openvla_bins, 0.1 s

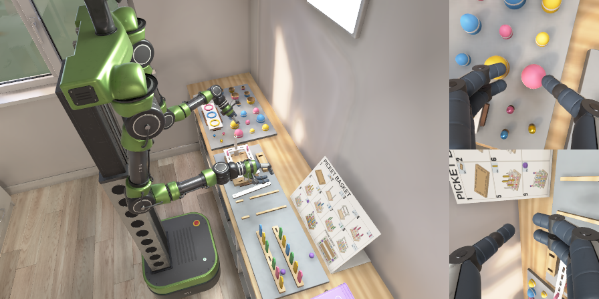R 198 119 1358, 77 31 56, -57 71 40, 22, tips 0 -20 145, 12 19 147, -12 19 147. L 69 -184 1807, 44 38 81, 41 72 -56, 43, tips 0 31 145, 12 -30 146, -12 -29 146. Base. Camera 2070, -7 -70 -71

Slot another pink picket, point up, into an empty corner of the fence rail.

133 142 118 121 127 130 45 128 128 128 128 128 128 128 128 128 128 128 128 128 128 128 88 128 128 128 128 128 128 128 128 128 128 128 128
